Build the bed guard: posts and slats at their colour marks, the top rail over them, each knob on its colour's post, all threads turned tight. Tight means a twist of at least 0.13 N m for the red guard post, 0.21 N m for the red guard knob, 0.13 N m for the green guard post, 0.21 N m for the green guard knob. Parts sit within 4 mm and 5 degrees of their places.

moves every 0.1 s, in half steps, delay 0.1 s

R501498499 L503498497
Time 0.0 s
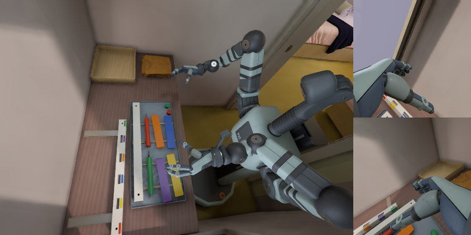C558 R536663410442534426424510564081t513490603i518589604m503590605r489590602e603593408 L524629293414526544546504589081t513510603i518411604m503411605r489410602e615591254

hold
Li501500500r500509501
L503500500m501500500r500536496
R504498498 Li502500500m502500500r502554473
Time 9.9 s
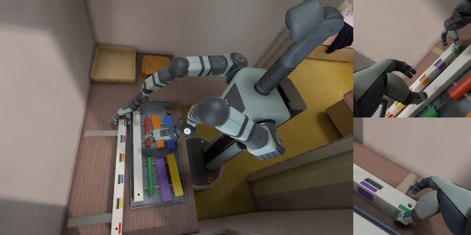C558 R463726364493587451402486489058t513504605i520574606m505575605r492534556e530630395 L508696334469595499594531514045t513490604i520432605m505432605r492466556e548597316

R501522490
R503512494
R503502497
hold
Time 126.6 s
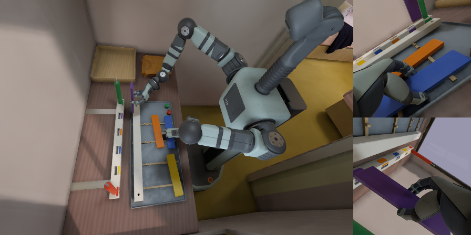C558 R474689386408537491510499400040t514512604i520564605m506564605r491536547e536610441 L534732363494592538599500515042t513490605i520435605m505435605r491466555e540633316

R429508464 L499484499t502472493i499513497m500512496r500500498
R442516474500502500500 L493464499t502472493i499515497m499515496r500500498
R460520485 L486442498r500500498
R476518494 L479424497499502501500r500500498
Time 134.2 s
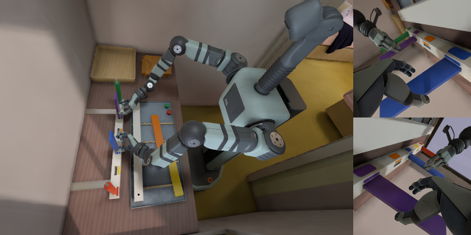C558 R461704380408538491510500400058t513504604i520574605m505574605r491534555e530626430 L467705328408538491510501401058t513496605i520426605m505426605r491466555e540624310

R581486501488514483500 L586486498517486488500e503470473
R571494494479524470500 L580494484530474479500e504472460
R553500487473530461500 L566500476537466475500
R543506486470532459500 L554506474539464473500
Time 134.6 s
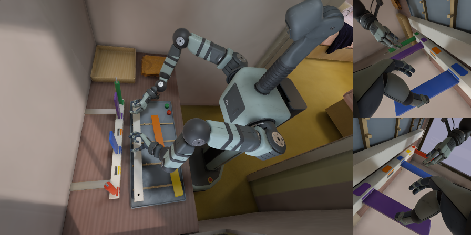C558 R477702381412547496500491400058t513504604i520574605m505574605r491534555e532619435 L484702328412546487521511403058t513496605i520426605m505426605r491466555e541617307

R538508489470534459500 L550508475539464473500
R539508490472534460500 L551508474539464473500
R539506490472534460500 L553506473540464474500
R539508490470532459500 L551506471540464474500
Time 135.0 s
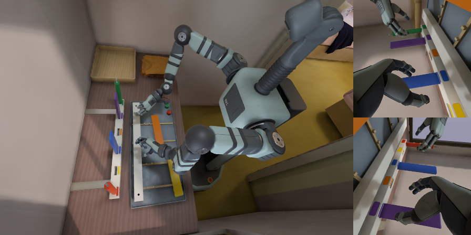C558 R486704378430571502471474408058t513504604i520574605m505574605r491534555e533617438 L495704322428567481549529418058t513496605i520426605m505426605r491466555e542614299

R539508490470532459500 L551508471540464472500
R538508491470534459500e506496514 L550508473540466472500
R538510491471534457500e506498514 L551508471539464473500
R537510493471534457500e505500510 L551508471539464473500
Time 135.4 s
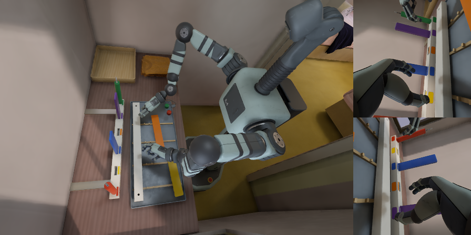C558 R494707376454589498443468424058t513504604i520574605m505574605r491534555e535615440 L506707317448585487574537444058t513496605i520426605m505426605r491466555e544611289

R537510493472534460500e503502508 L551508471539464473500
R537510493470534459500e503506511 L553510470541464473500
R539512493470532459500 L553510470540464474500
R539512493470534459500 L553510470540464472500
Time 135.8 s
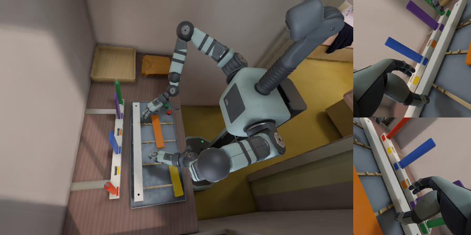C558 R502709375476597489421474445058t513504604i520574605m505574605r491534555e536615443 L515709312466594500590533471058t513496605i520426605m505426605r491466555e549609279

R538520491472534460500 L551510471539464473500
R536530487473530461500 L553512470539464473500
R530548482480522471500 L558526467534468475500
R522558477488514483500 L560538468532472478500
